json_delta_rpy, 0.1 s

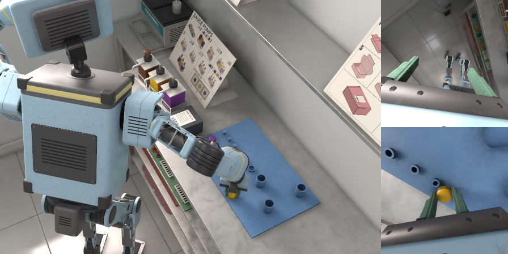R 36 -603 25, 0 0 -100, -1 -100 0, 33. L 358 243 408, 0 0 -100, 0 -100 0, 110. Base. Camera -948 -633 1578, 64 14 -76, 22 -97 1

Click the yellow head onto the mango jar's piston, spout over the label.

{"right": {"position": {"x": 2.0, "y": 0.8, "z": 14.0}, "grip": 0.00}}
